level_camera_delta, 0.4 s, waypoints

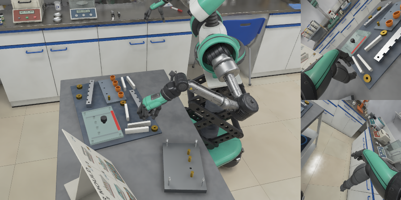R 48 638 1676, 0 100 0, -100 0 2, 96, tips 15 -12 123, 21 106 124, 4 106 125, -13 107 122, -28 104 102. L 14 745 844, -8 100 -2, 100 8 4, 25, tips 15 -27 124, 23 -67 126, 6 -67 125, -10 -41 66, -21 -39 60. Base. Camera 844, 2 61 79, 100 -3 0

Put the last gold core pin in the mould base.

R500500500 L397500607501496501501t500501500i500500500m500500499r500500500l500500500 B500500500
